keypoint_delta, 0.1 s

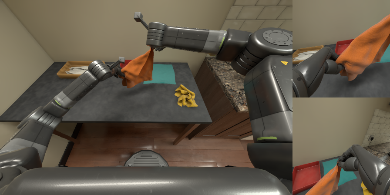R 40 268 573, -27 80 53, 64 -26 72, 0, tips 12 44 124, 21 48 125, 3 50 125, -13 47 122, -28 49 109. L -148 420 501, 37 89 26, 31 15 -94, 0, tips 14 -45 123, 22 -51 126, 4 -46 125, -13 -47 122, -28 -49 109. Base. Head 0 53. Camera 593, 0 80 60, 100 0 0

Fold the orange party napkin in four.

R499505508498503491498498501t508533482i497481490m502489494r500501500l501500501 L491487496489504502489503502t505469483i497523489m501509495r500500500l500500500 B500500500
